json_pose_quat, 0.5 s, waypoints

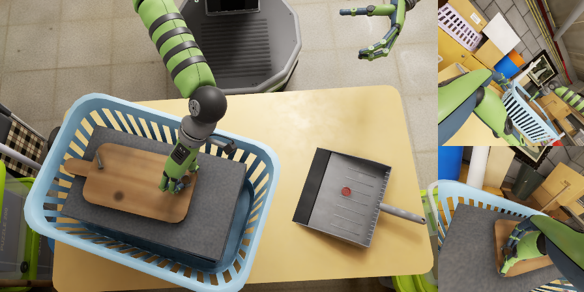R 859 -161 241, 0 0 -100, 67 -75 0, 45, tips 15 11 146, 23 70 144, 6 71 144. L 523 283 292, 21 -97 -13, -97 -20 -11, 118, tips 15 27 141, 23 -110 144, 6 -110 144. Camera 1121 -48 1242, -31 -3 -95, 5 100 -5
{"right": {"position": [0.859, -0.161, 0.241], "rotation": [0.002, 0.934, 0.357, 0.000], "gripper": 0.045, "thumb": [0.015, 0.011, 0.146], "index": [0.023, 0.070, 0.144], "middle": [0.006, 0.071, 0.144]}, "left": {"position": [0.523, 0.283, 0.292], "rotation": [0.385, 0.558, -0.504, 0.535], "gripper": 0.118, "thumb": [0.015, 0.027, 0.141], "index": [0.023, -0.110, 0.144], "middle": [0.006, -0.110, 0.144]}}

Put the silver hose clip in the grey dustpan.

{"right": {"position": [0.847, -0.146, 0.237], "rotation": [0.081, 0.931, 0.356, 0.032], "middle": [0.006, 0.070, 0.144]}, "left": {"rotation": [0.384, 0.559, -0.504, 0.535]}}
